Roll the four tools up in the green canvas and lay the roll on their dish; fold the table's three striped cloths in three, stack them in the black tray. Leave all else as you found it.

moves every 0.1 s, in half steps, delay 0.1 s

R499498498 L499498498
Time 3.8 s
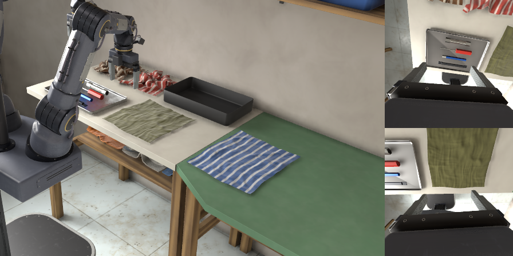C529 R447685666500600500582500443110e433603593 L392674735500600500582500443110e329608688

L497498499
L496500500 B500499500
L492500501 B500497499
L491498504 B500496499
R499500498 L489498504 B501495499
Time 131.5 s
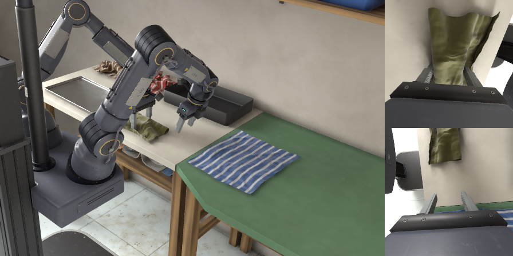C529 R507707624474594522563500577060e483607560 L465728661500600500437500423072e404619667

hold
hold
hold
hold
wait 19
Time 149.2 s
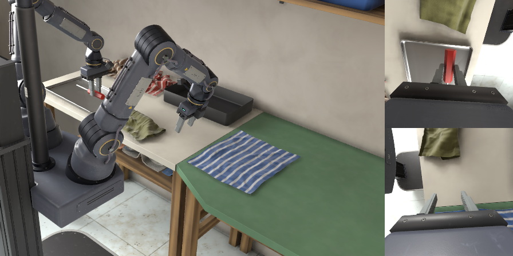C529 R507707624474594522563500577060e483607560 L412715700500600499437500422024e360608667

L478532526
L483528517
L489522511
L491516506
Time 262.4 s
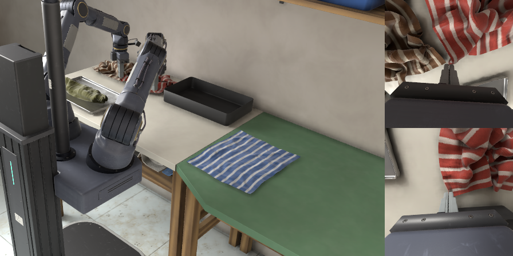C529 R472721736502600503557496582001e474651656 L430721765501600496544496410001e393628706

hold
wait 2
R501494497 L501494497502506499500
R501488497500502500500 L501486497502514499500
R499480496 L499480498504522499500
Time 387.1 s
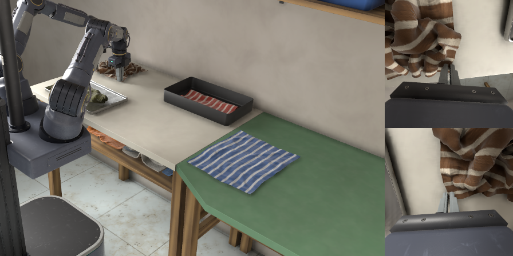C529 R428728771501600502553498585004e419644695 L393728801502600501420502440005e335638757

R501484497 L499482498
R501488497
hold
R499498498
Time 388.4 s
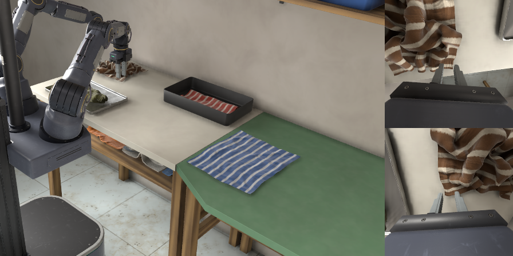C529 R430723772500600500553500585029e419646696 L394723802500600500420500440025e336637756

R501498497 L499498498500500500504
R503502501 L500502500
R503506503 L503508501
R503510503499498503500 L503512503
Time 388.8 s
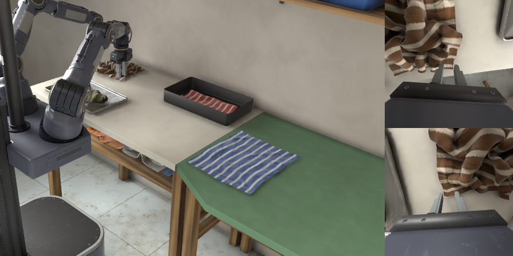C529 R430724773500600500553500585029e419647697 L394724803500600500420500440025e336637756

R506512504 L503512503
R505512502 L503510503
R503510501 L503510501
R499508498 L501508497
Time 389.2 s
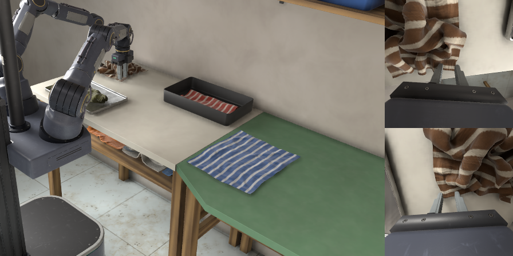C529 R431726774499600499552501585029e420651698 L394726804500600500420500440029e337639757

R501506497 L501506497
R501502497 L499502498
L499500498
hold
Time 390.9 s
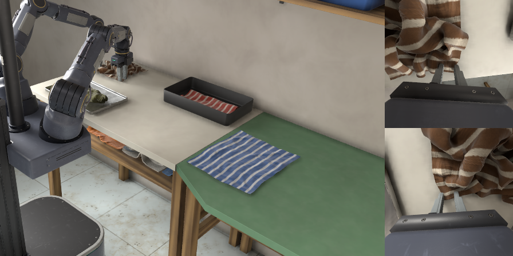C529 R431728774500600501553499585021e420651698 L395729804500600500421500439021e338640758

R501508497500500500496 L499506496500500500496
hold
R501506497500500500496 L499504496500500500495
hold
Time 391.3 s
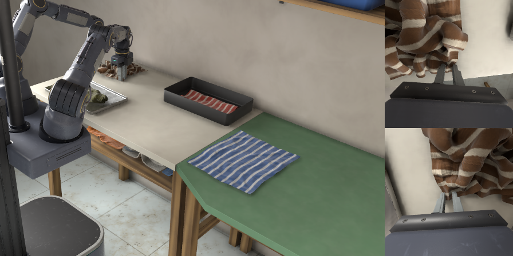C529 R431728774500600501553499585013e420651698 L395729804501600500421501439013e337640758

R500508496500500500493 L501506497500500500494
R500508496500500500493 L501506497500500500494
L501506497500500500495
hold
hold
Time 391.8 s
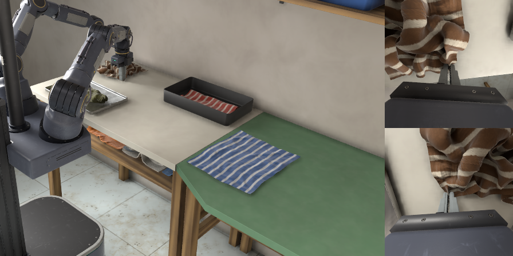C529 R431728774500600501553499585003e420650698 L395729804501600500421501439005e338640758

L499504498
hold
L499506496
hold
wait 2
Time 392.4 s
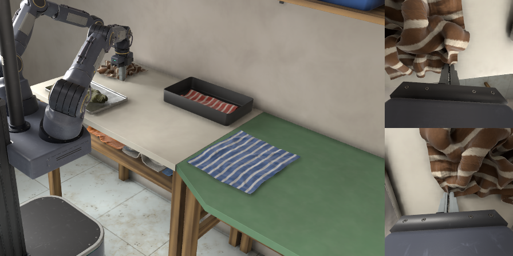C529 R431728774500600501553499585003e420650698 L395729804501600501421501439002e337640758

hold
R500510496
hold
hold
R500508496
hold
hold
hold
R500510496
hold
R500508496
hold
hold
hold
R500510496
hold
R500508496
hold
hold
hold
R500510496
hold
R500508496
hold
hold
hold
hold
R500510496
hold
R500508496
hold
hold
hold
hold
R500510496
hold
R500508496
hold
hold
hold
hold
R500510496
hold
R500508496
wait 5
R500506496
hold
L499504496
hold
hold
R500506496498500501495
hold
hold
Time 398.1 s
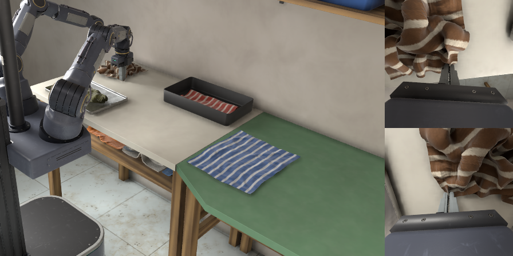C529 R431728774500600501553499585003e420651698 L395729804501600500421501439002e337640758

R500504496
L499502496
R500502496
R500500496 L499498498
R500496496 L501494497
R499492496 L501490497
R499486496 L501486497
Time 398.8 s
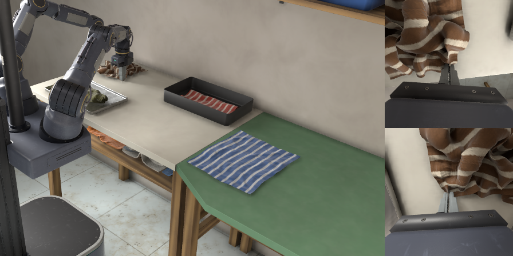C529 R431728774500600500553500585002e420651698 L395728804501600500421500439002e337640758

R499482498 L499482498
R501484497 L499482498
R501486497 L501486497
R501490497 L501490497
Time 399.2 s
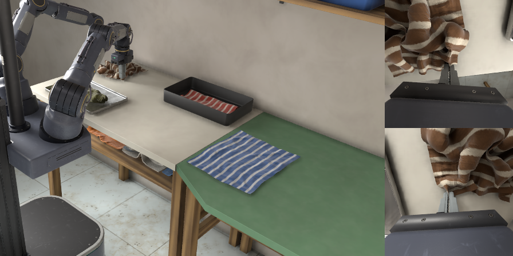C529 R431725774500600500553500585002e420650698 L394725804501600500421501439002e337639757

hold
hold
hold
R502486495502500499500 L500486496500498500500
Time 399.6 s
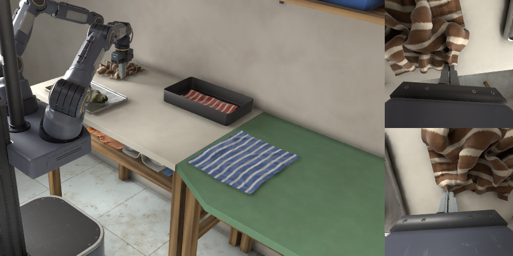C529 R431724774500600500553500585002e420649698 L395724804501600500421501439002e337638757

R503472492503502497500 L500472496502496499500
R506458489503504497500 L500458496503492497500
R509452486505504496500 L501452493503490497500
R512444482506504498500 L501442491505490496500
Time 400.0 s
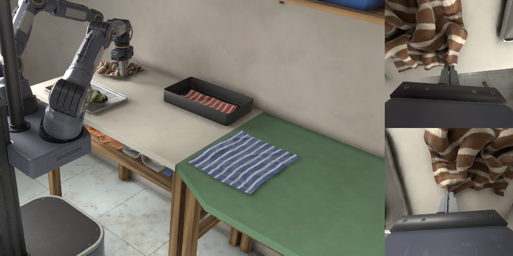C529 R432719773502600501554498584002e420645696 L395720803502600501422502437002e336636755

R513440478505504496500 L502438488507490495500
R516438474507504495500 L503436486509490494500
R517440472510504492500 L506440483508490493500
R518442469512506491500 L507442480509490490500
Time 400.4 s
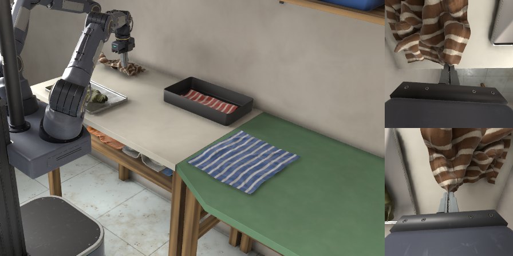C529 R434707769505600506557493582002e420634689 L395707802505600506427507432002e333628750

R517444467513506490500 L510444477511492489500
R519446467513506490500 L512446471513492488500
R522444463513504490500 L514446466513492488500
R521446461513504490500 L514446466513492488500
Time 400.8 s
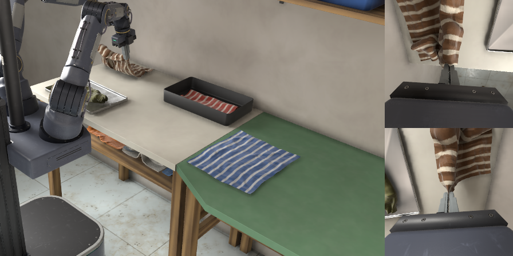C529 R438696763512598514559481579002e419621679 L397695797512598514433518428002e328620743

R519448462513504490500 L514446466511494489500
R519446462515504490500 L514446466513494488500
R519446462515504490500 L515448468513496488500
R523446461514502488500 L516446465514498488500
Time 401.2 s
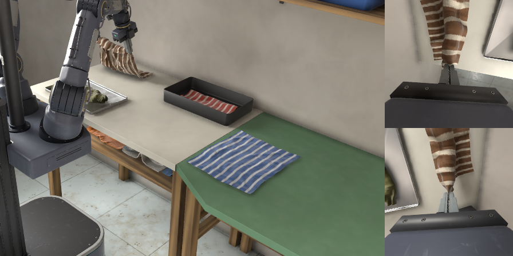C529 R442685756519595524559469574002e418611666 L400684790519595523439530427002e324613735

R524448462514500488500 L518446465514500488500
R522448463514500488500 L519446467516500487500
R522448463514500488500 L519448467514500488500
R523446461516500487500 L520446464516500487500
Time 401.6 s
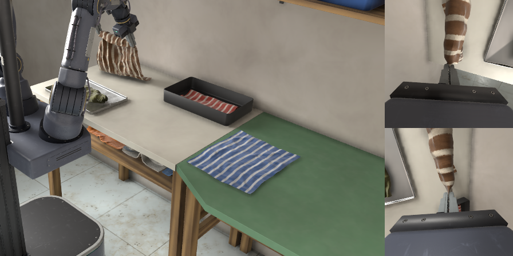C529 R447674748527590534557456570002e418604652 L404673784527590533443543430002e320608726

R523448461516500487500e494480438 L520448464516500487500
R522446463514500488500 L520446464516500487500
R523446465514500488500 L521446466514500488500
R524444462516502487500 L521444466516500487500
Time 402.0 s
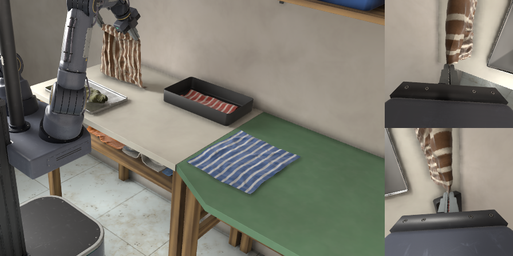C529 R452662740535583544552444564002e417600639 L408662777535583543448556436002e316605719

R522444463518500486500 L521444466516500487500
R519448467516500487500 L519448467516500487500
R520454470513500488500 L517452472514500488500
R516462476511500489500 L514460477511500489500
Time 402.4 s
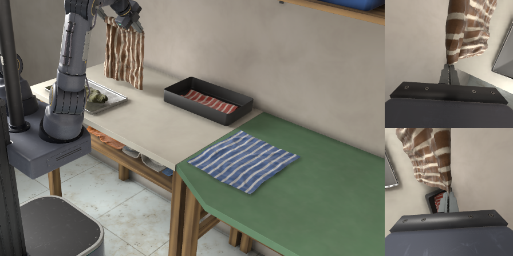C529 R457651733543573553546432557002e419599625 L412651770543574552453567443002e313603714

R512468480510502492500 L512468480510500492500
R509476484508502493500 L507476484509500494500
R506482489507500495500 L504484490505500496500
R501490493 L502490495503500497500
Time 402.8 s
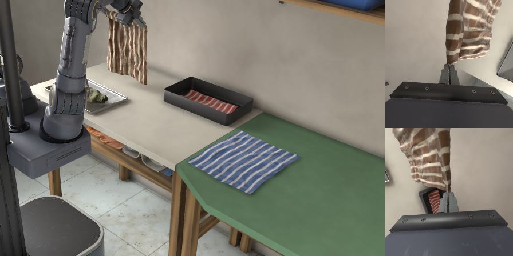C529 R459645729547567558542425552002e421599618 L415644766547567558458574448002e312603712

hold
hold
hold
hold
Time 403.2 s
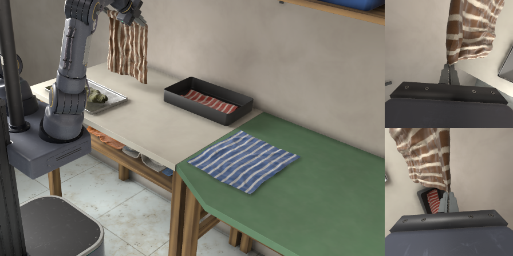C529 R460643728547565559541424551002e421599616 L416643765548566558459575449002e312603711

hold
hold
L497498499
R497500499
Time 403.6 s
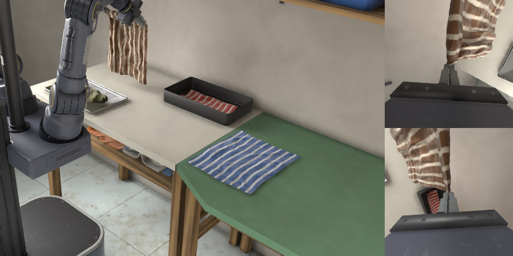C529 R460643728547565559541424551002e421599616 L416643765548566558459575449002e312603711

hold
L497500499
R499498498
hold
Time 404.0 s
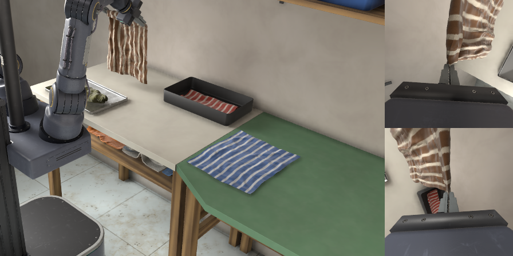C529 R460644729547565559541424551002e421599617 L415643765548566558459575449002e311603711

hold
hold
hold
hold
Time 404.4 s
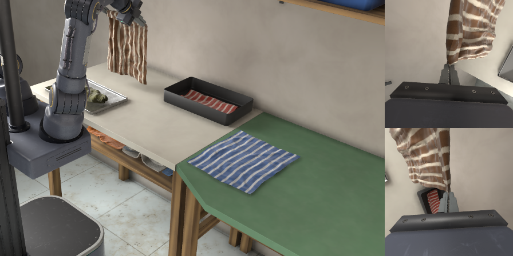C529 R460644729547565559541424551002e421599617 L415643765548566558459575449002e311603711

hold
hold
hold
hold
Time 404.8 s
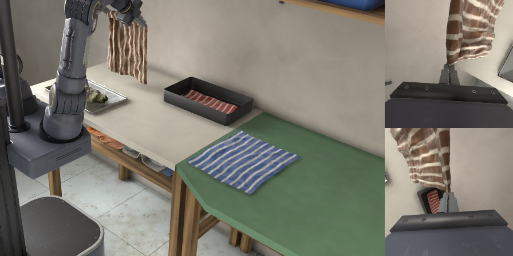C529 R460644729547565559541424551002e421599617 L415643765548566558459575449002e311603711

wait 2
B500495500
B500485500
B500473500
B500461499
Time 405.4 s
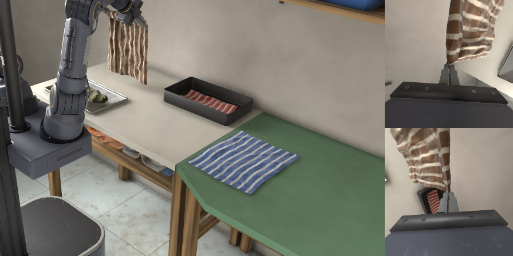C529 R461644727548565559541424551002e423599615 L417644764548566558459575449002e313603709

B500450499
B500442499
B500436499
B500435499
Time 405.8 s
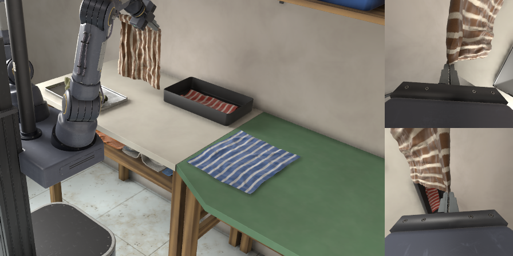C529 R477644714548565559541424551002e438599602 L433643751548566558459575449002e329603697

B500433500
B500437499
R499498498 B500442499
B500448499
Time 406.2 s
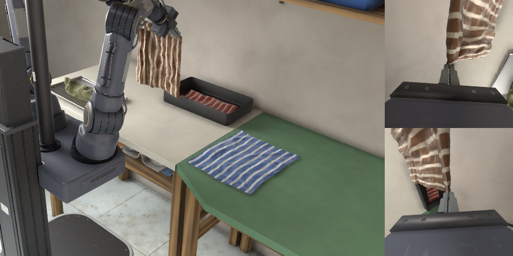C529 R499644696548565559542424550002e460599584 L455643733548566558458575449002e350603679

L496498501500500500500 B500457500
B500468500
B500481500
hold
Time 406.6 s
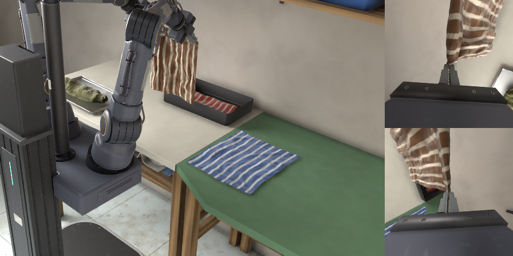C529 R514644684547565559542424550002e474599572 L470643721548566558458575449002e365603668

hold
hold
hold
L500498496
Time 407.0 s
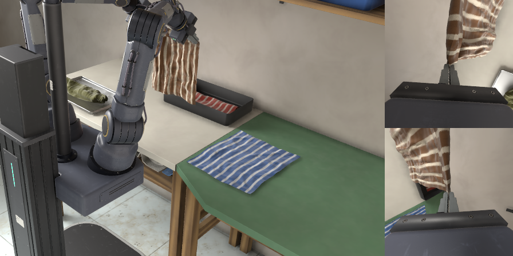C529 R514644683548565559542424551002e475599572 L470643721548566558458575449002e366603667

hold
hold
hold
hold
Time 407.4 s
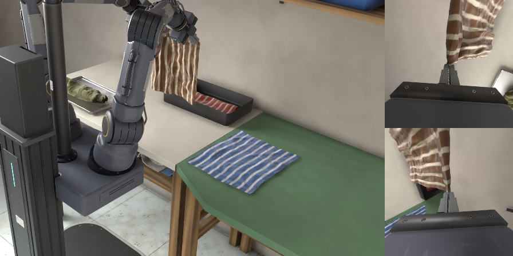C529 R514644683548565559542424550002e475599571 L470643720548566558458575449002e366603667

hold
hold
hold
hold
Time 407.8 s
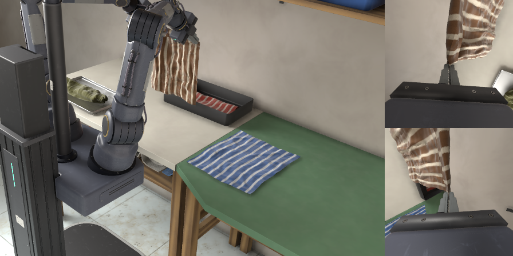C529 R514644683548565559542424550002e475599571 L470643720548566558458575449002e366603667

hold
hold
hold
hold
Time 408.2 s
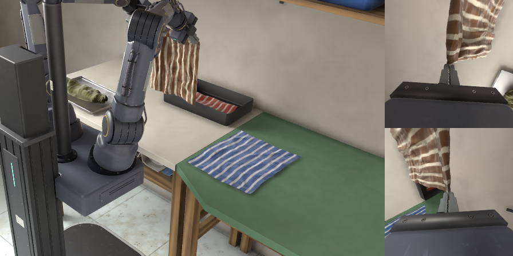C529 R514644683548565559542424550002e475599571 L470643720548566558458575449002e366603667

hold
hold
hold
hold
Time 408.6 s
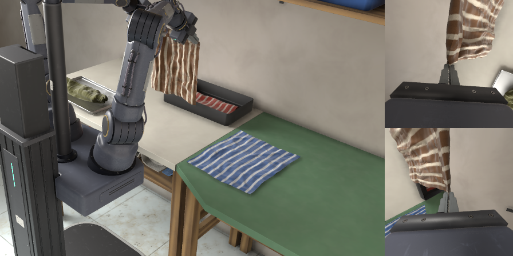C529 R514644683548565559542424550002e475599571 L470643720548566558458575449002e366603667

hold
R501510502498500501500 L500510500498500501500
R503522503495500504500 L501522502495500504500
R504536505491500506500 L499536503494498507500
R501542502490500506500 L498544501492498507500
R494552496488500509500 L493554494488500509500
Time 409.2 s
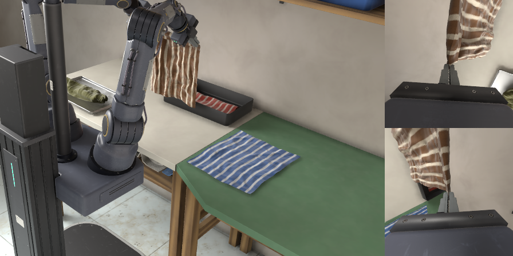C529 R515648684546569556544427553002e475599574 L470648721546569556456573447002e368603668

R488554487487500512500 L487556488485500510500
R480550476486500512500 L478552477484500513500
R473542465484500513500 L471542466484500513500
R465532456482500514500 L463532457484500515500
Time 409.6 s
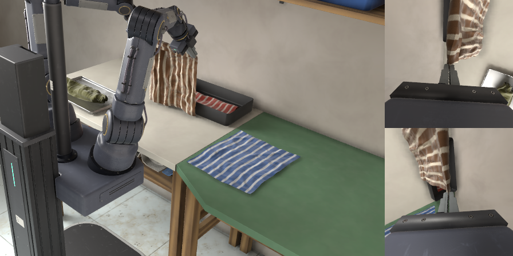C529 R513659682540577549549436560002e475599577 L468659719540577549451563440002e369603670

R461524451480500514500 L461524451483500516500
R460524449480500514500 L461522451481500516500
R461526451481500516500 L461524451481500516500
R464530452481500516500 L462530453480500514500
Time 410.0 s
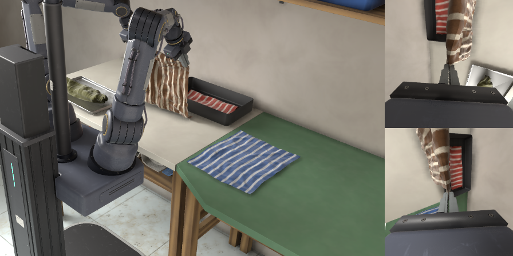C529 R505666673532587539555450567002e476599574 L460666709531587539445550433002e367603668

R464534454482500514500 L462534455482500514500
R465536456482500514500 L465536456482500514500
R466538458482500514500 L466538458483500516500
R468540457484500513500 L466542458484500515500
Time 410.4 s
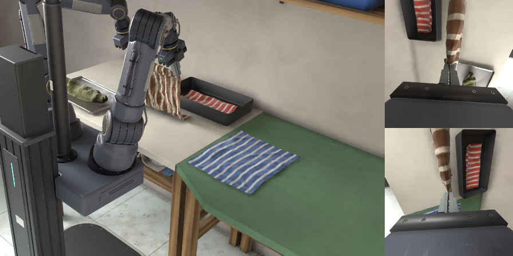C529 R498673663522594527559465573002e476599572 L453673700522594527441535427002e365603666

R468540459486500512500 L467542460486500512500
R468542459486500512500 L467540460486500512500
R469542461485500510500 L470540463486500512500
R470544463487500510500 L471544464487500510500
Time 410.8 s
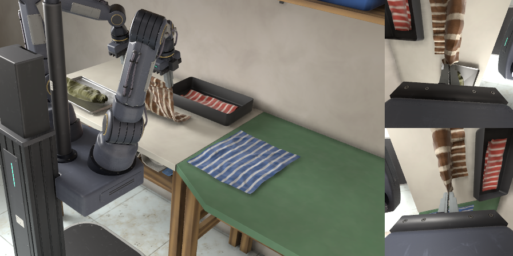C529 R491682655513598516562479576002e477599572 L446682691513598516438520424002e365603666

R470544463487500512500 L470544463487498510500
R470544463486500512500 L468542463486500512500
R470542463484500513500 L470544463484500513500
R473538465484500513500 L471540466486500512500
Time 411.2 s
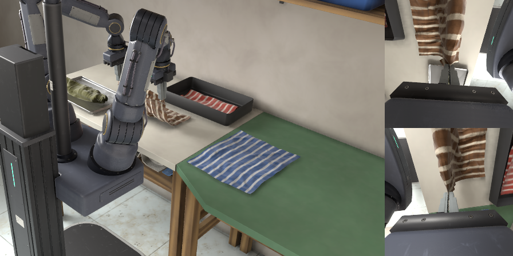C529 R485691647505600506563492577002e477599573 L440691684505600506437508423002e366603667

R476536467486500512500 L474536467486500512500
R479530474488500509500e490498519 L479528474488500509500
R483524479491500506500 L484522481490500508500
R487516484493500505500 L487516484493500505500
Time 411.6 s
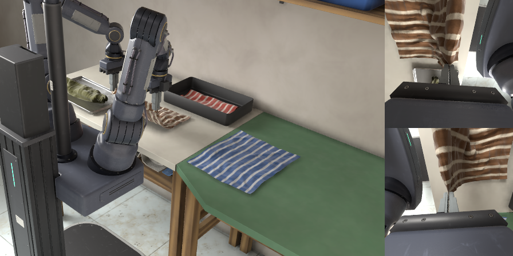C529 R480699641496600496563505578002e476599577 L435699678497600496437495423002e368603670

R493510488495500504500 L491512488495500504500
R495506493
R499502496
hold
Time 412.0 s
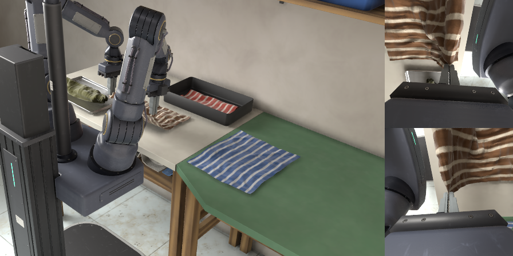C529 R478702639494599492563510577002e476599579 L433702675493599492437490423002e370604671

hold
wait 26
R499500496 L499500496
R495506493 L496506495
R491512488498500501500 L493512494
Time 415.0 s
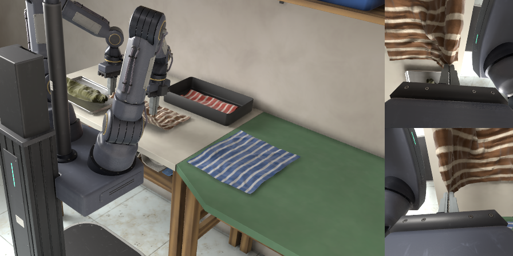C529 R478702639494599492563510577002e476599579 L433702675493599492437490423002e370604671

R488518486 L492520490498500501500
R486522480498500501500 L490524487
R484528476497500503500 L488528486497500503500
R481530475 L486530482
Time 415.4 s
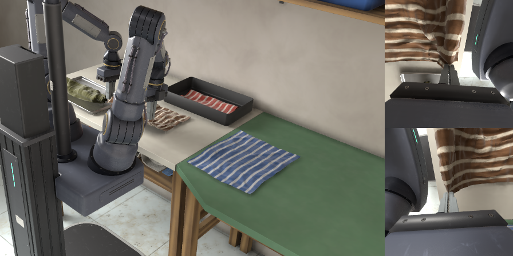C529 R475706636493599491563511577002e475599580 L431707673493599491437489423002e371604673

R481532475496500501500 L487532484498500501500
R479532474 L484532483498500501500
R479532474 L484532483
R481530473 L486530482
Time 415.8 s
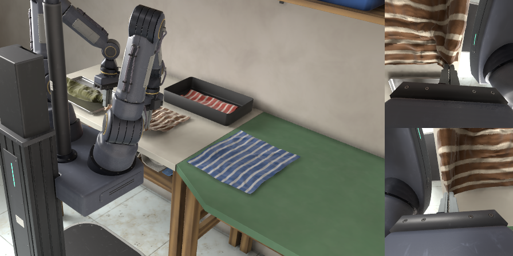C529 R471714631492599489563514577002e475599582 L428714670492599489437487423002e373605675

R482528477 L487528484
R486526480 L488526487
R490524485 L492524490
R493520488 L495520493
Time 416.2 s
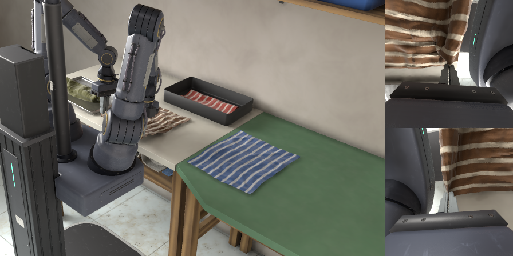C529 R468720626492599489563514577002e474599585 L426720667492599489437486423002e376606677

R495516493 L497514497
R498510494 L497510499
R499506496 L497506499
L499502498
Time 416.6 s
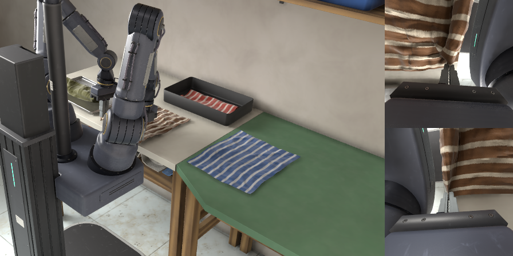C529 R467723625492599489563514577002e474600588 L426723667492599489437486423002e378607679

hold
hold
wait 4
R502490499 L500492500
R503482503499500503500 L501486504
